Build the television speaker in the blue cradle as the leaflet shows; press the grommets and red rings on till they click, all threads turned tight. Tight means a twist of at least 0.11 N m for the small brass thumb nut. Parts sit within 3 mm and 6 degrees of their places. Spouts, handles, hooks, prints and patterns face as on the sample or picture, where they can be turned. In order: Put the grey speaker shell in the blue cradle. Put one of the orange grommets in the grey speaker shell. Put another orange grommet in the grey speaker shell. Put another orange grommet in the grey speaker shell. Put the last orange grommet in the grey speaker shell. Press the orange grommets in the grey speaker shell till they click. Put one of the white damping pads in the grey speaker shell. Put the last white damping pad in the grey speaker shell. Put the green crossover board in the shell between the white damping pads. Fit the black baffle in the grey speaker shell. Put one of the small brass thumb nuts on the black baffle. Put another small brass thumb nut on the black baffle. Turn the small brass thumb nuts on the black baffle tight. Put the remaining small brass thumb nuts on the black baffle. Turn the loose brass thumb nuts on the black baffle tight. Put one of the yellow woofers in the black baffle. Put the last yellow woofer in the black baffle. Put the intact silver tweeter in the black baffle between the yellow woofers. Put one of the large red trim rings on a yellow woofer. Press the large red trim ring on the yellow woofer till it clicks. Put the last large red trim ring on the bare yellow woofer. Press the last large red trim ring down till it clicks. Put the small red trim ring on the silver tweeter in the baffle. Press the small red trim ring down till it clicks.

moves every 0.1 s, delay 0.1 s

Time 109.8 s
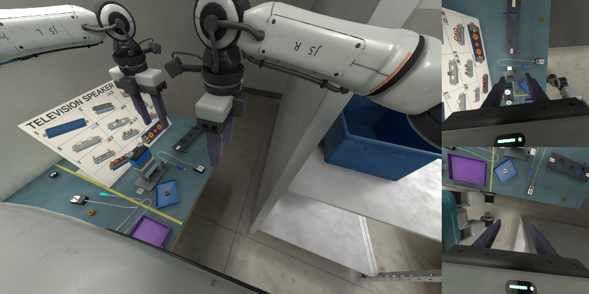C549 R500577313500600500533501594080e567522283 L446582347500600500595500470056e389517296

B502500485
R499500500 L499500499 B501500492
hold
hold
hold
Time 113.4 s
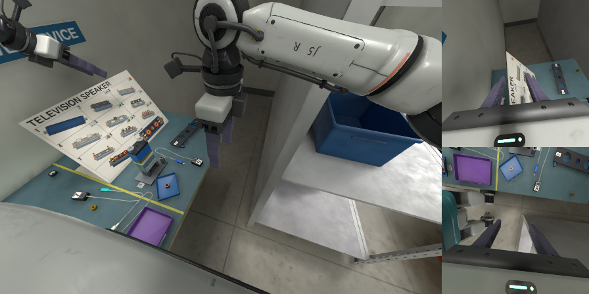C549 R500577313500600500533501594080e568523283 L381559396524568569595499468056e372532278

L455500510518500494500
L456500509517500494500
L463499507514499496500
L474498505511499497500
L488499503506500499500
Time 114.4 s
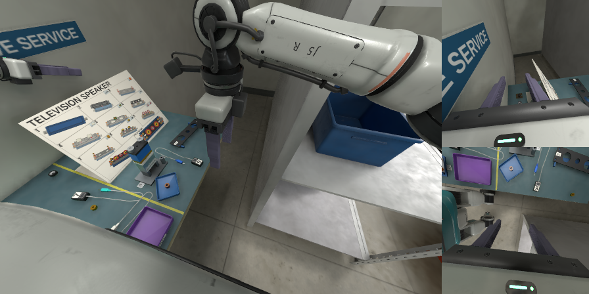C549 R500577313500600500533500594080e568523283 L356558400529539587595500468056e371536275

R500503500e500503500 L500503500e500502499
R500509500e500509500 L500509500e500508500
R500515500e500515500 L500515500e500515500
R500520500e500519500 L500520500e500519500
R500524500e501522500 L500524500e500520499
R500523500e501522500 L500524500e500520499
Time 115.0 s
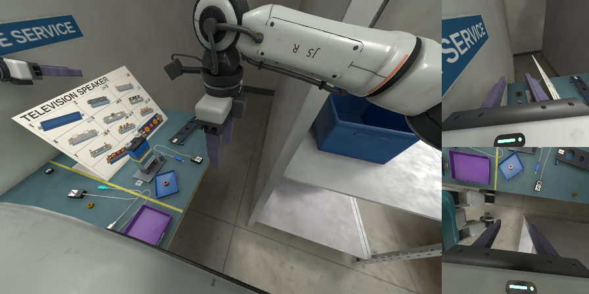C549 R500577313500600500533500594080e568523283 L356559400529539587595500468056e370536275

R500520500e500520500 L500521500e500520500
R500519500e500519500 L500519500e500520500
R500520500e500520500 L500519500e500519500
R500519500e500519500 L500520500e500519500
R500519500e500519500 L500519500e500519500
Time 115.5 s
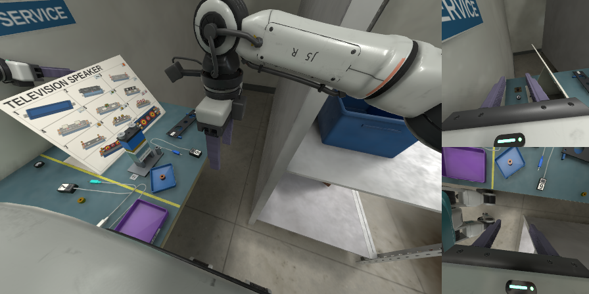C549 R500579313500600500533500594080e568524283 L356560400529539587595500468056e370536275

R500518500e500518500 L500519500e500519500
R500517500e500518500 L500518500e500518500
R500518500e500518500 L500518500e500518500
R500518500e500518500 L500517500e500518500
R500518500e500518500 L500517500e500518500
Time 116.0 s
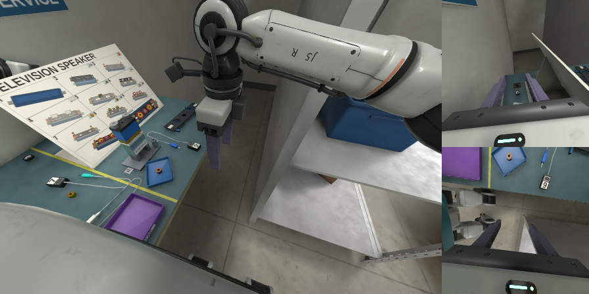C549 R500579313500600500533500594080e568524283 L356560400529539587595500468056e370536275

R500518500e500518500 L500518500e500518500
R500518500e500518500 L500518500e500518500
R500517500e500518500 L500518500e500518500
R500516500e500517500 L500517500e500518500
R500514500e500516499 L500514500e500517500
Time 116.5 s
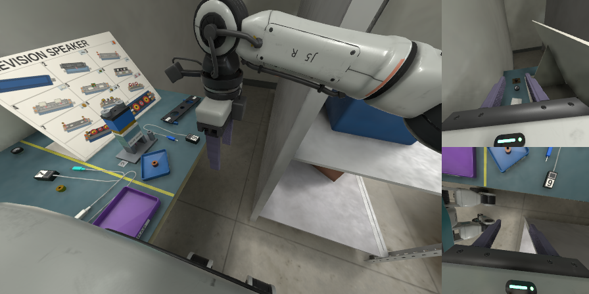C549 R500578313500600500533500594080e568524283 L356560400529539587595500468056e370536275

R500509500e499511499 L499508500e500513500
L500502500
hold
R500500500
hold
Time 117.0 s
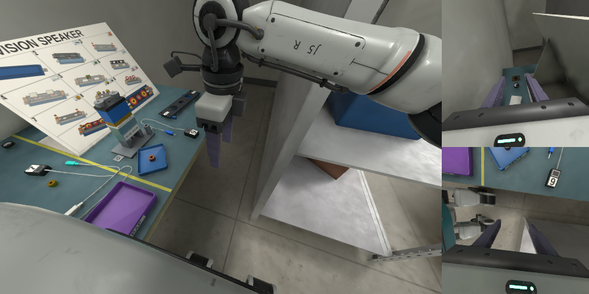C549 R500576313500600500533500594080e568522283 L356558400529539587595500468056e370536275

hold
L499510502499500500508
L498520503498500501500
L498527504497499501500
L497529504497499501500
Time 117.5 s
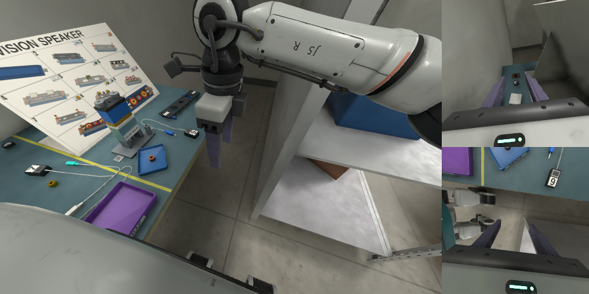C549 R500577313500600500533500594080e568522282 L356564401529541586595500468060e371536276

L497530505497499501500
L498530505497499501500
L498529504497500501500
L498528504497500501500
L499525503
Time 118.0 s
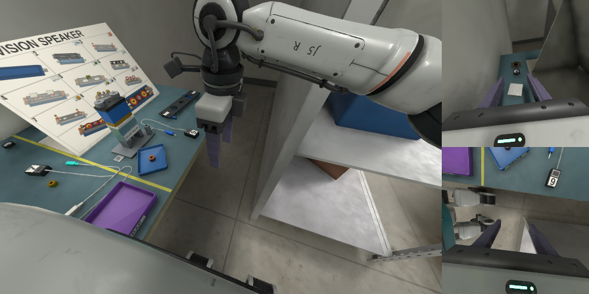C549 R500577313500600500533500594080e568522283 L354580404528546584595500469064e375538283

L500521501
L499514500
L500509500
L500505500
hold
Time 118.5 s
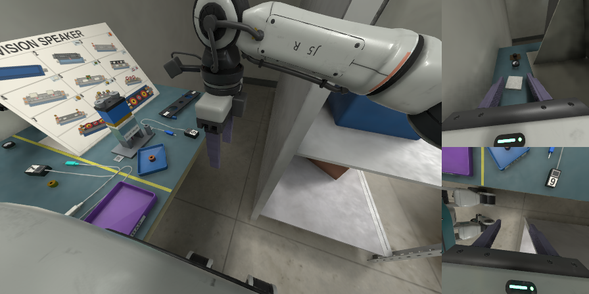C549 R500577313500600500533500594080e568522282 L354589404527547584595500469064e377541287

hold
L500499500500500500473
hold
hold
hold
hold
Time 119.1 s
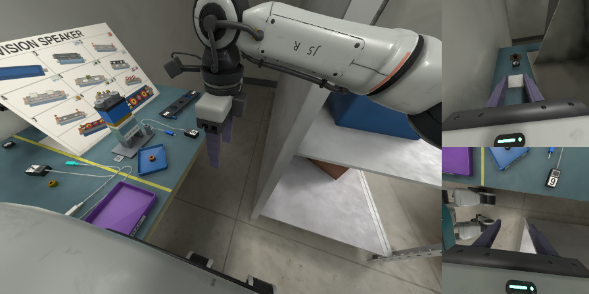C549 R500577313500600500533500594080e568522283 L354588404527547584595500469042e377541287

hold
L500499500
L500493500
L500484500
L500474498501500500500
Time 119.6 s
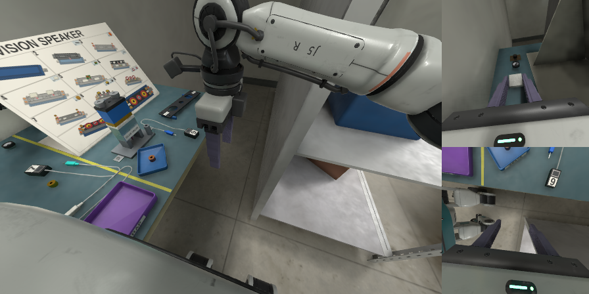C549 R500577313500600500533500594080e568522282 L354586404527547584595500469038e377541286

L501468497
L501464496502500499500
L501463495503501498500
L501462494504501499500
L501463494504501499500
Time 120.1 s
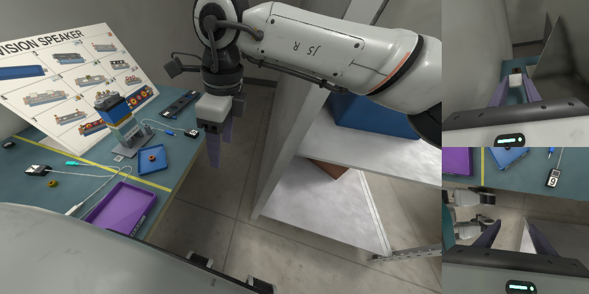C549 R500577313500600500533501594080e568522283 L354568402528544585595500469038e373536280

L502470495
L501478497502500499500
L501488498
hold
hold
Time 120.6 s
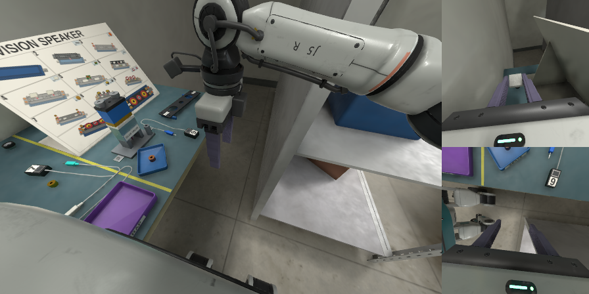C549 R500577313500600500533500594080e568522283 L355555400529540587595500468038e371535275

hold
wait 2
R500497500e500496500 L500496500e501496501
R500490500e500490500 L500490500e500490501
R500483500e500484500 L500483500e500483501
R500478500e500479500 L500478500e500480501
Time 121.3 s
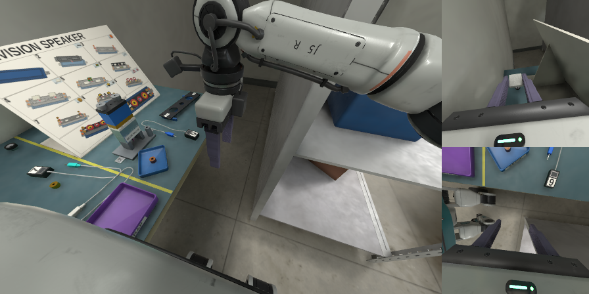C549 R500576313500600500533500594080e568523282 L355555400529540587595500468038e371536275

R500474500e499476500 L500474500e501478501
R500475500e499477500 L500475500e500478501
R500478500e500479500 L500478500e500478500
R500480500e500479500 L500481500e500479500
R500481500e500480500 L500480500e500480500
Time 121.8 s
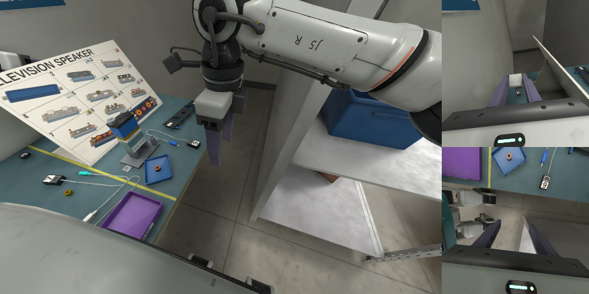C549 R500575313500600500533500594080e567523282 L355554400529540587595500468038e371536276

R500481500e500481500 L500480500e500480500
R500481500e500481500 L500481500e500480500
R500480500e500480500 L500481500e500481500
R500481500e500481500 L500481500e500481500
R500481500e500481500 L500481500e500481500
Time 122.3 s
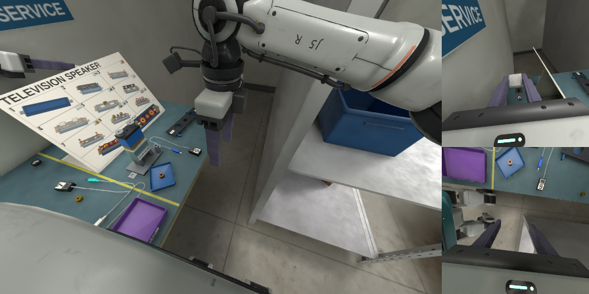C549 R500575313500600500533500594080e567523282 L355554400529540587595500468038e371536276

R500482500e500481500 L500481500e500481500
R500486500e501483500 L500486500e500482500
R500492500e501489501 L500493500e500487499
R500498500
hold
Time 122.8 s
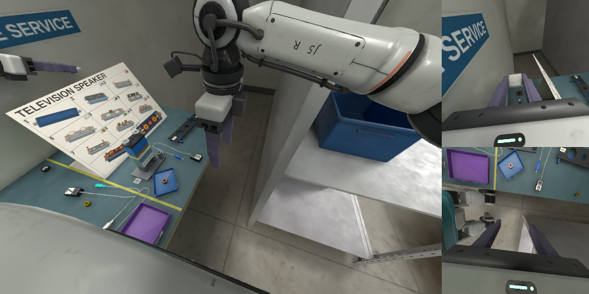C549 R500577313500600500533500594080e568523283 L355556400529540587595500468038e371536276

hold
L500499500
hold
L506496501499500500500
L515490502497500501500
L527484501494501502500
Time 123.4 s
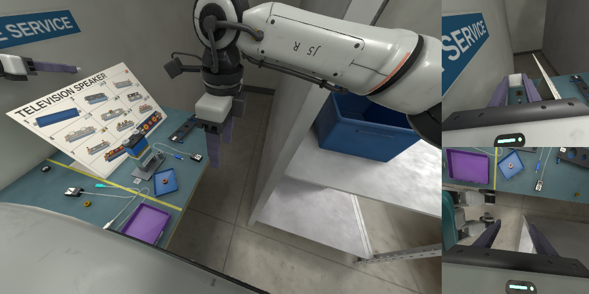C549 R500577313500600500533500594080e568522282 L356555400529540587595500468038e371535275

L538481501492502503500
L545486499491504504500
L549494496490506504500
L550499494490507504500
L551501493491508504500
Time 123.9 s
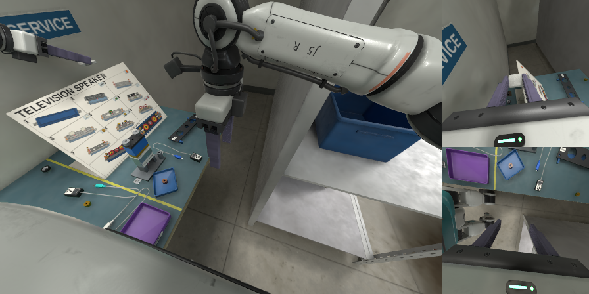C549 R500577313500600500533500594080e568522283 L377548400531555578593500463038e372532277

L551504490492510503500
L551508488494512503500
L550511485496514502500
L549513483498515501500
L548515482499515500500
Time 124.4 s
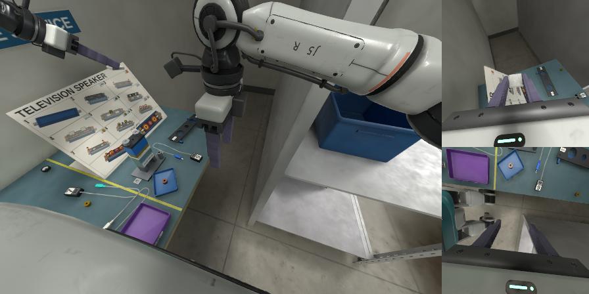C549 R500577313500600500533500594080e568522282 L405551394541566563584500445038e374530281

L547516482499516500500
L548515482498516501500
L548514482498516501500e505495507
L547515481499516501500
L546515481499516501500
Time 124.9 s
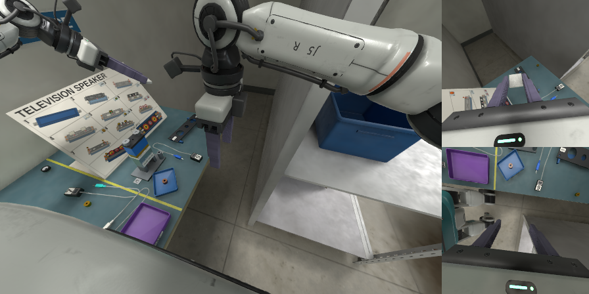C549 R500577313500600500533500594080e568522282 L431560385556568547564500423038e375531282

L540513484499514501500
L530509488500510500500
L517506493500506500500
L506502497
hold
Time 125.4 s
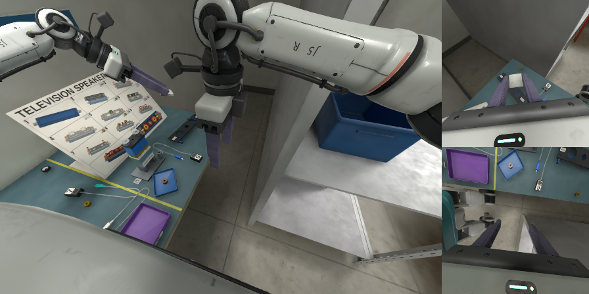C549 R500577313500600500533500594080e568522283 L450566377564570533546500411038e377530287

hold
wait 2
B500500501
B497500507
B493500518
B488500531
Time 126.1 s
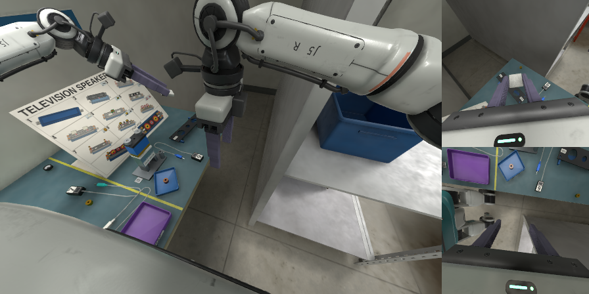C549 R500577313500600499533501594080e568522282 L450566377564570533546500411038e378530288

L498500499 B483499543
R498500499 L498500499 B479499552
B476499560
L499499499 B474498567
B472498573
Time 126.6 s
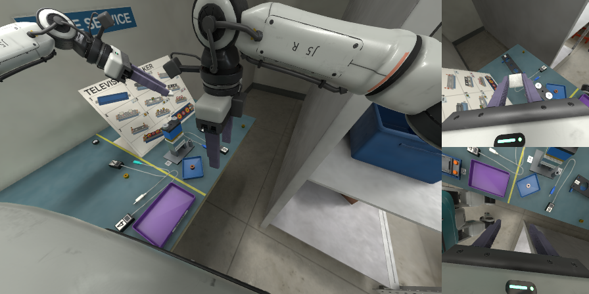C549 R500577313500600499533501594080e570522282 L450566377564570533546500411038e380530291

B471498576
B471498576
L500500500 B471498574
B472498571
B474498566
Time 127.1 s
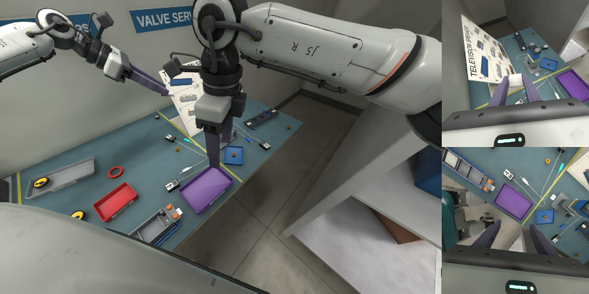C549 R500577313500600499533501594080e570522282 L450566377564570533546500411038e380530291

B478499558
B481499549
B485499539
L502500500 B489500529
R501500501 B494500516
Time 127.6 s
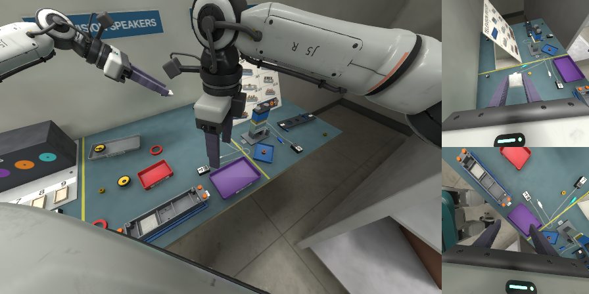C549 R500577313500600500533500594080e568522283 L450566377564569533546500411038e378530288

R502500501 L502501502 B498500507
B502500508
B504500517
R498501500 B506500529
L498500499 B508500539
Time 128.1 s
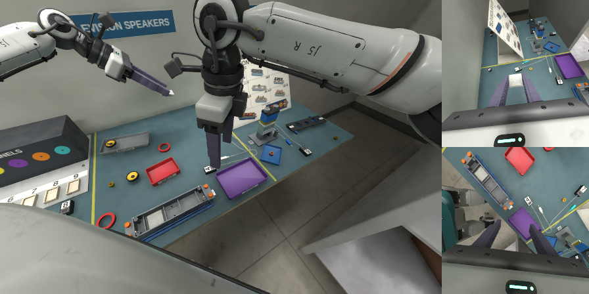C549 R500577313500600500533500594080e568522281 L450566377564570533546500411038e378530288

B510501548
R500500501 L499500500 B512501557
B514501564
R499500500 B515501569
L500500500 B515501573
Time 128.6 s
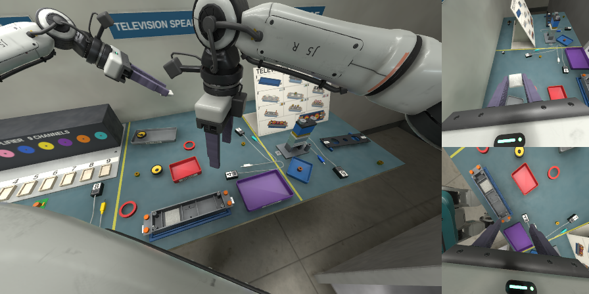C549 R500577313500600499533501594080e569522280 L450566377564570533546500411038e379530289

B516501576
B516501578
B516501578
B516501576
B516501573
